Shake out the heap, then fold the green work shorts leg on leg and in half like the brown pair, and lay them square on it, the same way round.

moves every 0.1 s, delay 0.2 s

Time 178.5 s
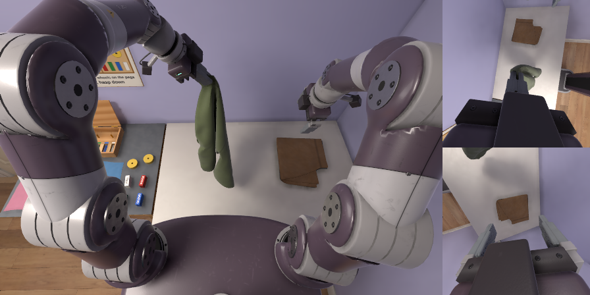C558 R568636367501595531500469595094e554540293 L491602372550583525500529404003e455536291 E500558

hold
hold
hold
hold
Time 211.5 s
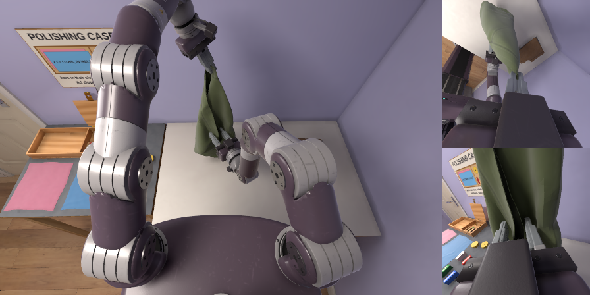C558 R495682385449508586586500551014e526608329 L493610393538593500574470561003e462559325 E500558

R500499499500500500494
hold
hold
hold
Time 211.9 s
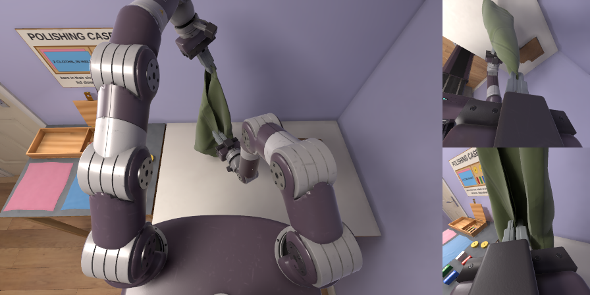C558 R494682385449509586586500551007e526608329 L493610393538593500574470561003e462559325 E500558

hold
hold
hold
hold
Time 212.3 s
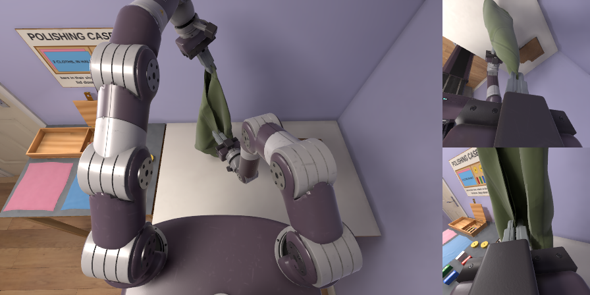C558 R494682385449509586586500551007e526608329 L493610393538593500574470561003e462559325 E500558

hold
hold
hold
hold
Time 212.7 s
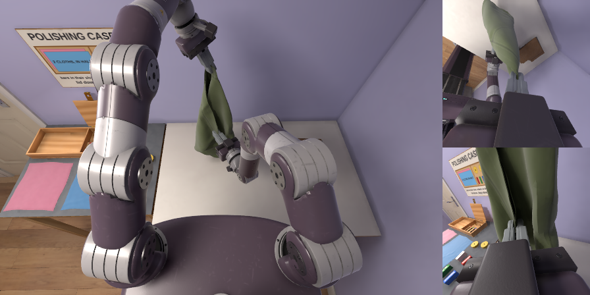C558 R494682385449509586586500551007e526608329 L493610393538593500574470561003e462559325 E500558

hold
hold
hold
hold
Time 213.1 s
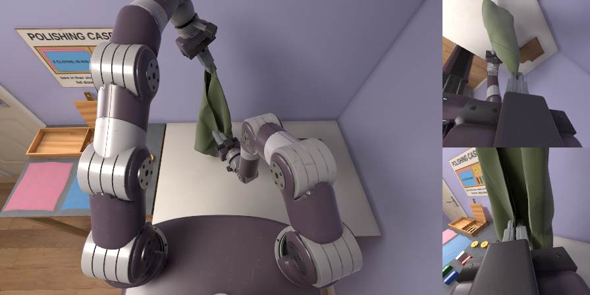C558 R494682385449509586586500551007e526608329 L493610393538593500574470561003e462559325 E500558

hold
hold
hold
hold
